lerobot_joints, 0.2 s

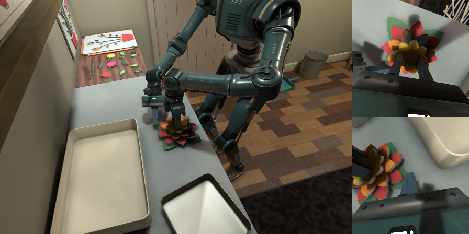R joints 44 -3 -52 61 -132 52 -25, 551 139 27, 30 62 -72, 91 -42 0, 0. L joints 70 44 -82 93 -105 84 -139, 483 220 72, 0 0 -100, 13 99 0, 38. Torso joints 421. Base. Camera 737 822 702, -28 -68 -68, -90 43 -5
{"right_j1.pos": 43.6, "right_j2.pos": -2.9, "right_j3.pos": -52.0, "right_j4.pos": 61.1, "right_j5.pos": -131.9, "right_j6.pos": 51.9, "right_j7.pos": -24.9, "right_grip.pos": 0, "left_j1.pos": 69.6, "left_j2.pos": 44.1, "left_j3.pos": -82.4, "left_j4.pos": 92.9, "left_j5.pos": -104.8, "left_j6.pos": 84.1, "left_j7.pos": -139.0, "left_grip.pos": 35, "t1.pos": 420.6, "forward.pos": 0.0, "left.pos": 0.0, "turn_left.pos": 0.0}

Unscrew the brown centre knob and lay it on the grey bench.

{"right_j1.pos": 43.6, "right_j2.pos": -3.1, "right_j3.pos": -52.2, "right_j4.pos": 60.2, "right_j5.pos": -131.9, "right_j6.pos": 52.0, "right_j7.pos": -25.1, "right_grip.pos": 0, "left_j1.pos": 70.5, "left_j2.pos": 44.1, "left_j3.pos": -83.6, "left_j4.pos": 92.7, "left_j5.pos": -104.2, "left_j6.pos": 83.5, "left_j7.pos": -157.5, "left_grip.pos": 24, "t1.pos": 420.3, "forward.pos": -0.1, "left.pos": -0.1, "turn_left.pos": 0.0}
